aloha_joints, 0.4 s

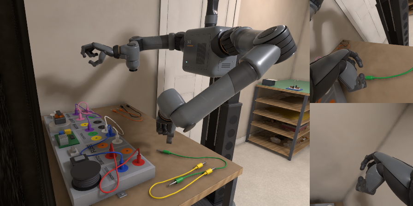R joints 74 49 -85 107 -5 -91 107, 683 -99 343, 72 -24 -65, 61 -22 76, 9, tips 18 28 108, 26 65 108, 6 44 75, -13 40 67. L joints 50 80 -86 87 -41 62 65, 429 279 64, -5 -5 -100, 28 96 -6, 9, tips 17 -29 107, 25 -64 109, 6 -44 75, -13 -40 67. Torso joints 751. Base. Camera 762 864 408, -40 -87 -28, -91 41 4
[0.879, 1.402, -1.509, 1.527, -0.721, 1.083, 1.132, 0.09, 0.017, -0.029, 0.107, 0.025, -0.064, 0.109, 0.006, -0.044, 0.075, -0.013, -0.040, 0.067, 1.296, 0.864, -1.487, 1.859, -0.081, -1.589, 1.867, 0.10, 0.018, 0.028, 0.108, 0.026, 0.065, 0.108, 0.006, 0.044, 0.075, -0.013, 0.040, 0.067, 0.751, 0.000, 0.000, 0.000]

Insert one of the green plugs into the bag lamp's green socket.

[0.820, 1.485, -1.498, 1.616, -0.640, 0.907, 1.311, 0.09, 0.017, -0.028, 0.107, 0.025, -0.064, 0.109, 0.006, -0.044, 0.074, -0.013, -0.040, 0.066, 1.297, 0.863, -1.482, 1.856, -0.076, -1.596, 1.862, 0.10, 0.018, 0.028, 0.108, 0.025, 0.065, 0.108, 0.006, 0.044, 0.075, -0.013, 0.041, 0.067, 0.751, 0.000, 0.000, 0.000]
